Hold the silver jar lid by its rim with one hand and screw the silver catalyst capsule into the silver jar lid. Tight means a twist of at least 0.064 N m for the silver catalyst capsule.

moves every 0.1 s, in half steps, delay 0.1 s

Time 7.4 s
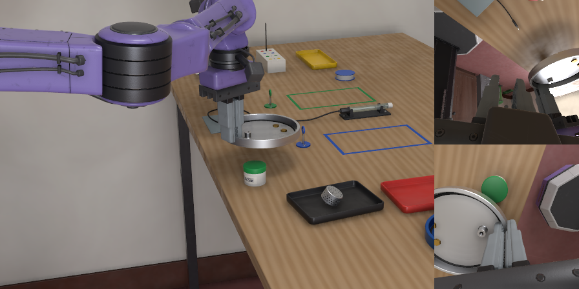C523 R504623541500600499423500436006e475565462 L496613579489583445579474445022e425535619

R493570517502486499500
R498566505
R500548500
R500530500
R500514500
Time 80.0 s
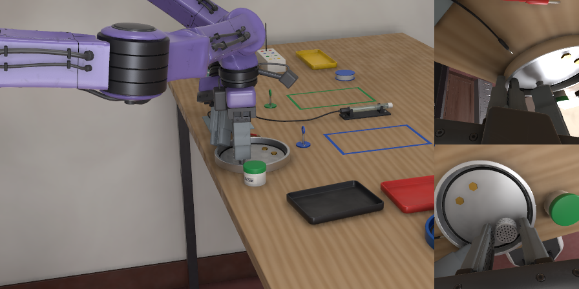C523 R509634550500600500505500400037e473568475 L498636565489583446579474445007e434547611

R500500500500366500500
R500500500500374500500
R500498500500412500500
hold
hold
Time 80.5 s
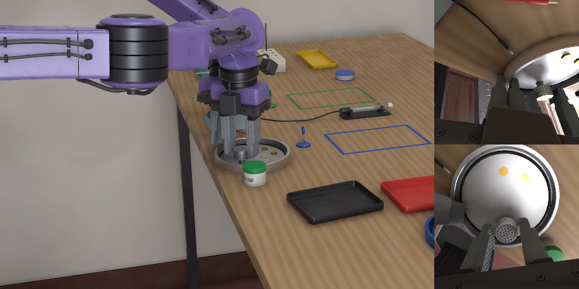C523 R509634550500600500587500451037e473565475 L498636565489583445579474445007e434547611

hold
hold
R500500500500546500491
R500500500500592500500
R500500500500626500500
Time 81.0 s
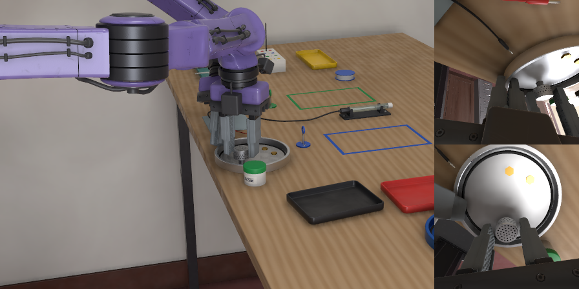C523 R508634550500600500589500455030e473565475 L498636565489583445579474445007e434547611

R500500500500632500497
R500500500500634500500e498522501
R500500500500634500496
R500502500500634500508
R500500500500634500500
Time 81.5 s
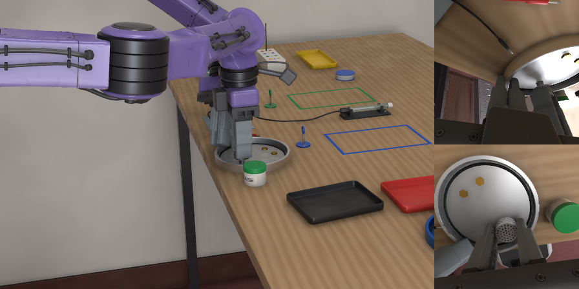C523 R508634550500600500520500402029e473569475 L498636565489583445579474445007e434547611

R500500500500634500500
R500500500500634500500
R500500500500634500500
R500500500500634500500
R500500500500634500500
